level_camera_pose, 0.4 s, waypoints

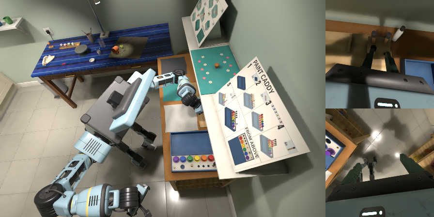R -213 893 35, 0 100 0, -49 0 -87, 110. L 210 1011 594, 70 71 -4, -9 2 -100, 32. Base. Camera 1127, -10 84 53, 99 12 0
R447723259500600500451500413110 L553753398570571496491502400032 B500500500

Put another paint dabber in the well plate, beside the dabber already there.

L553753403570571497494502400032
